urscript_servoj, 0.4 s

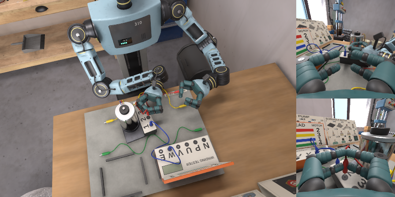R joints 39 2 -71 98 -60 -113 159, 504 -55 129, 81 -58 3, -58 -81 5, 0, tips 19 -5 109, 19 6 108, -19 11 107, -19 -11 107. L joints 21 38 -14 104 120 -60 28, 501 100 162, 21 -98 -1, -98 -21 4, 23, tips 19 20 110, 19 -20 109, -19 -20 109, -19 19 109. Torso joints 598. Base. Camera 818 -99 848, -47 9 -88, 31 95 -7
servoj([0.6815, 0.0305, -1.2471, 1.7118, -1.0473, -1.9786, 2.7705]) # right
rq_move(255) # right
set_thumb([0.019, -0.005, 0.109]) # right
set_index([0.019, 0.006, 0.108]) # right
set_middle([-0.019, 0.011, 0.107]) # right
set_ring([-0.019, -0.011, 0.107]) # right
servoj([0.3638, 0.6591, -0.2442, 1.8068, 2.0883, -1.0421, 0.4928]) # left
rq_move(202) # left
set_thumb([0.019, 0.020, 0.110]) # left
set_index([0.019, -0.020, 0.109]) # left
set_middle([-0.019, -0.020, 0.109]) # left
set_ring([-0.019, 0.019, 0.109]) # left
set_torso([0.598])
set_base([0.000, 0.000, 0.0000])

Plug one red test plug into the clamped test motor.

servoj([0.6096, 0.0260, -1.2095, 1.6729, -1.1118, -1.9036, 2.7550]) # right
set_thumb([0.019, 0.007, 0.098]) # right
set_index([0.019, -0.010, 0.093]) # right
set_middle([-0.019, -0.005, 0.094]) # right
set_ring([-0.019, 0.005, 0.094]) # right
servoj([0.3653, 0.6593, -0.2445, 1.8068, 2.0883, -1.0420, 0.4943]) # left
set_thumb([0.019, 0.020, 0.109]) # left
set_ring([-0.019, 0.018, 0.109]) # left
set_base([0.000, 0.000, 0.0001])
